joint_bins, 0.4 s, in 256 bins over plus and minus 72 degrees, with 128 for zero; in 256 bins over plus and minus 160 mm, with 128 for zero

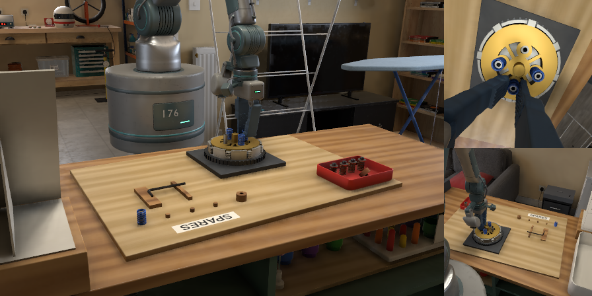R joints -8 38 121 0 20 -82, 481 67 86, 1 0 -100, -100 0 -1, 17. Torso joints 249. Base. Camera 1462 -563 431, -82 47 -32, 49 87 1

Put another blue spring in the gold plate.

128 128 128 128 128 128 91 128 128 128 128
